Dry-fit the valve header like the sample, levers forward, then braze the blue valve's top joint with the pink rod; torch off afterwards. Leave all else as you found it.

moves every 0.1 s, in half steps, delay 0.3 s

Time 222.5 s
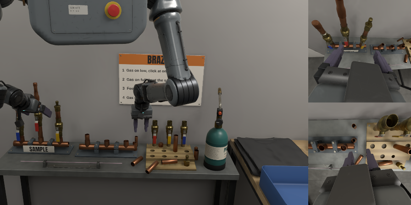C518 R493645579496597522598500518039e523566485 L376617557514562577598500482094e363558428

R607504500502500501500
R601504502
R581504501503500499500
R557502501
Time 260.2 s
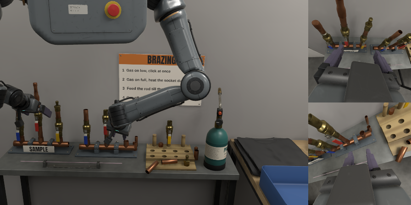C518 R468642551495577564596521482040e539561490 L376617557514562577598500482094e363558428

R565540492471518506500e549474519
R564540489469516505500
R565538492469516505500
R563538491470518508500
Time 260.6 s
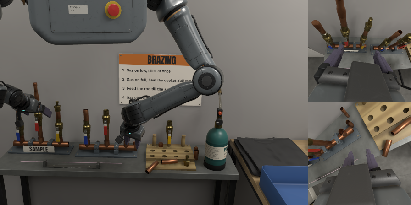C518 R483651549499589545591519464040e549556493 L376617557514562577598500482094e363558428

R563538488470518508500
R560536489471516506500
R547528491476512505500
R530520492484508504500
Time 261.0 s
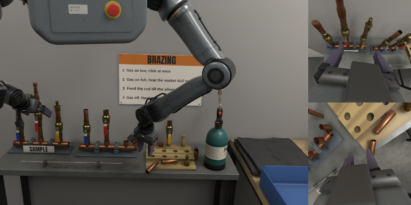C518 R498660548499597524585514449040e556551492 L376617557514562577598500482094e363558428

R516510493490504501500
hold
hold
hold
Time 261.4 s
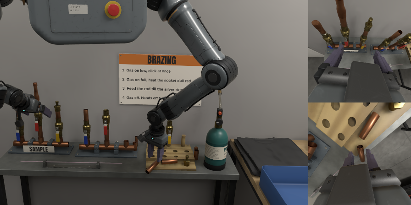C518 R505664546498599511581508441040e555551490 L376617557514562577598500482094e363558428

R501520503
R501538505502502501500
R499542506
R498538503
R499524502
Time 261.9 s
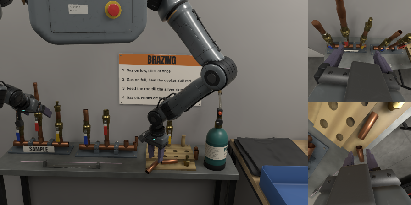C518 R506667546498599511580508441040e553553491 L376617557514562577598500482094e363558428

hold
hold
R500498500500500500460
hold
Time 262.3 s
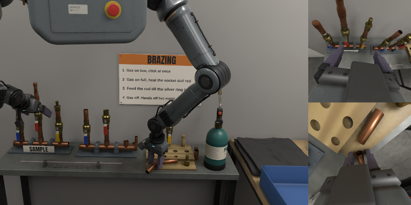C518 R505674547498599512580509441040e550556493 L376617557514562577598500482094e363558428

hold
hold
hold
hold
hold
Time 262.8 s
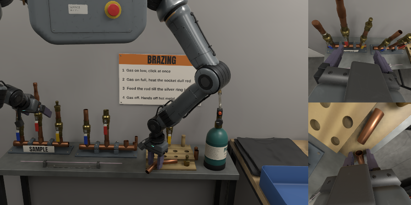C518 R505674547498599512580509441029e550556493 L376617557514562577598500482094e363558428

hold
R495476504503498499500e515490502
R489452507508494498500
R475440518518490497500
R461434526526484495500
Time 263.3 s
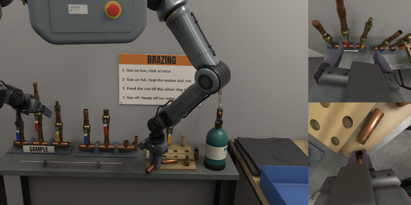C518 R505673547498599512580509441020e551555493 L376617557514562577598500482094e363558428

R454434531532482493500
R455436529534482494500
R455438529534480494500
R457438530532482493500
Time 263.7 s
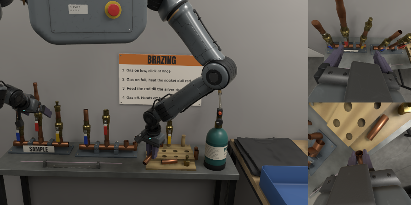C518 R498659552499596527586515451020e557551495 L376617557514562577598500482094e363558428

R456438532532482493500
R454438531535482493500
R455438529535482493500e476520502
R453438528532482493500
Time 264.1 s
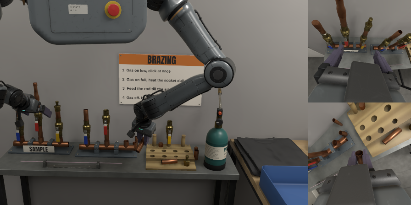C518 R488645558498587550593521468020e555553497 L376617557514562577598500482094e363558428

R454436531532482493500
R452436530534480494500
R453438525534480494500
R452438527534482494500
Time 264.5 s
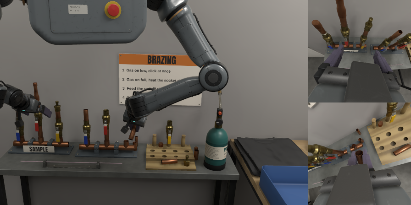C518 R478631565493572569597521487020e550557497 L376617557514562577598500482094e363558428

R448440530532482493500
R446444529532480493500
R444448528534480494500
R442452528533480496500
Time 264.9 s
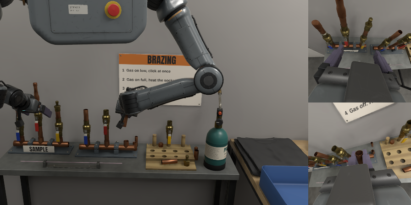C518 R467617571485553583598517507020e546560498 L376617557514562577598500482094e363558428

R439456529531480495500e478518533
R439460529529482494500e476518537
R451470524526486495500
R465482516518490497500
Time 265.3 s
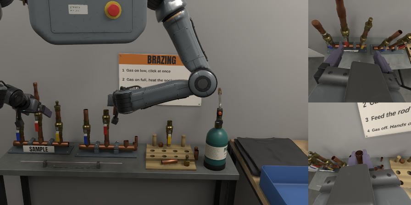C518 R455606577474532591597509525020e541563503 L376617557514562577598500482094e363558428

R482490508508494498500
hold
R500500500
hold
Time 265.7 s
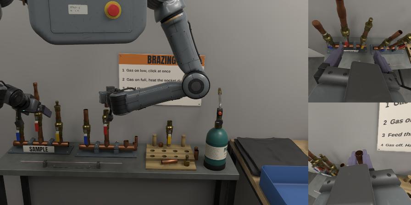C518 R445600582466518592594500534020e538566508 L376617557514562577598500482094e363558428

R500502500
R500512500
R499522502
R499524502
R500520500
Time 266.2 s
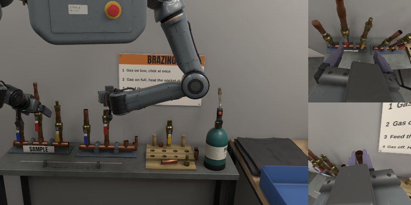C518 R445600582466518592594500535020e537566508 L376617557514562577598500482094e363558428

R502518501
R502516501
R500510500
hold
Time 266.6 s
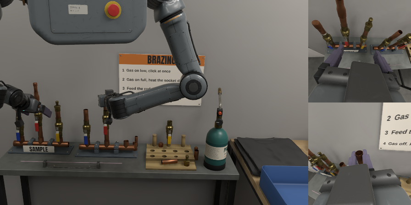C518 R445605582466518592594500535020e536566507 L376617557514562577598500482094e363558428

hold
hold
R500508500
R500516500
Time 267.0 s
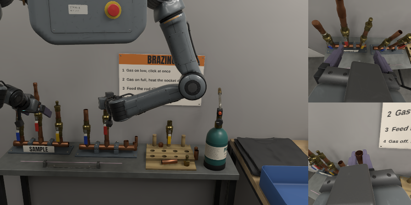C518 R445607582466518592594500535020e535567507 L376617557514562577598500482094e363558428

R500518500
R503518499
R505518499498500499500
R508526495494500499500
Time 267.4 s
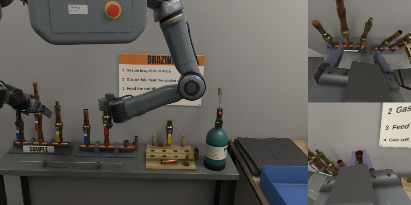C518 R445610582466518592594500535020e534567507 L376617557514562577598500482094e363558428

R508532495493500496500
R509538493491500495500
R510540492
hold
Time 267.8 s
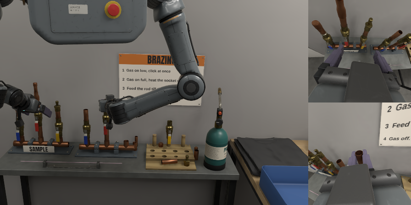C518 R445610583466517592594501535021e534567507 L376617557514562577598500482094e363558428

hold
hold
R504526489492500493500
R502514489494500494500
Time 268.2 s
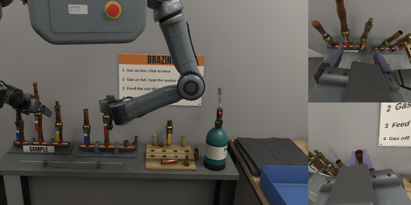C518 R445611583465516593594501535020e534567507 L376617557514562577598500482094e363558428

R500504493494500494500
R498494496496500495500
R498492499
hold
hold
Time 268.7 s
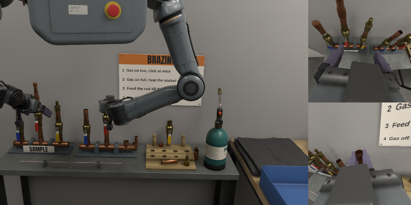C518 R445610582466517592594500535020e534567507 L376617557514562577598500482094e363558428

hold
R500504500
R500510500
R503512499
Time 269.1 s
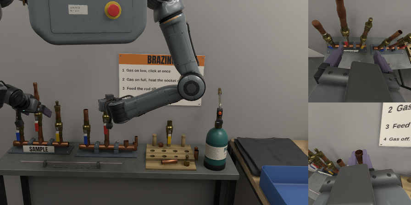C518 R445610582466518592594499535020e535567507 L376617557514562577598500482094e363558428

R504516498496500500500
hold
hold
hold
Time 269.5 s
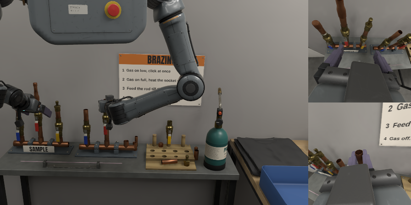C518 R445611583466516593594500535020e534567507 L376617557514562577598500482094e363558428

R501510494497500498500e502500508
R499504495497500498514e502500508
R499504497497500498500e502500501
hold
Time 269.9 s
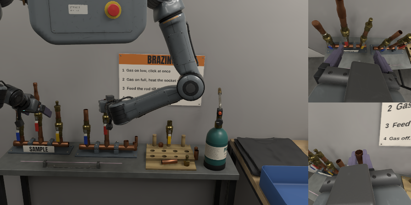C518 R445611583466516593594500535020e534567507 L376617557514562577598500482094e363558428

hold
hold
hold
R500500500
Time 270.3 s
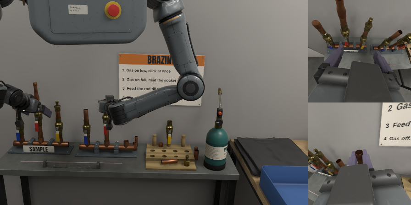C518 R445611582466517592594500535031e534567508 L376617557514562577598500482094e363558428

hold
hold
R509498480
R520500463496502500508
R535516460487508499500
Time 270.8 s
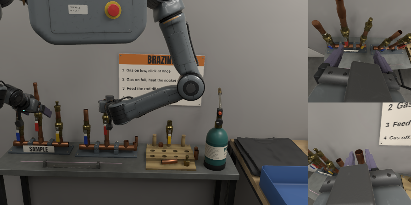C518 R445611582466518592594500535034e534567508 L376617557514562577598500482094e363558428

R543530470477514500500
R547540479469516501500
R548544486468516500500
R544546493468516500500
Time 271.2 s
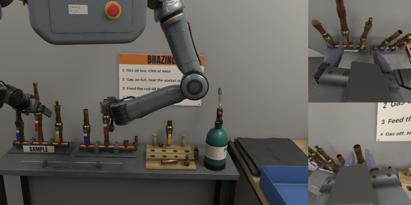C518 R450613575470525592595502531036e538565502 L376617557514562577598500482094e363558428

R538548499468518500500
R533548508469518498500
R530548513468516500500e498504511
R529548517469516501500e499504518
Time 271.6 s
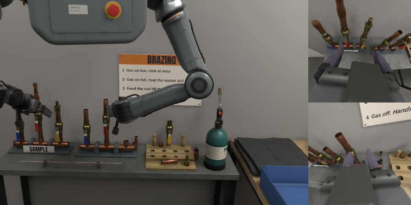C518 R460623573481547586598508517042e540563498 L376617557514562577598500482094e363558428

R527548521469518501500e494506518
R525550521468518500500
R524550523468516500500
R522548525468516500500
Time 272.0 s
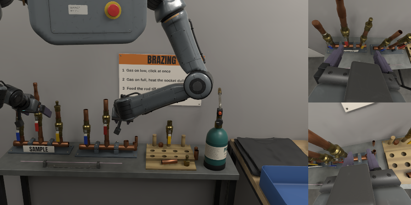C518 R467634576492566575599510502042e539564501 L376617557514562577598500482094e363558428

R521548527468516500500
R521550527468516500500
R522548525468516500500
R522546522468516500500
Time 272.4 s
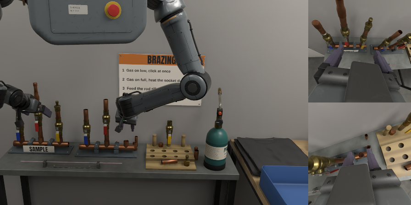C518 R472645581501582557599509486042e536566505 L376617557514562577598500482094e363558428

R520544521470516499500
R516536516477514500500
R509524512484508500500
R506512506491504499500
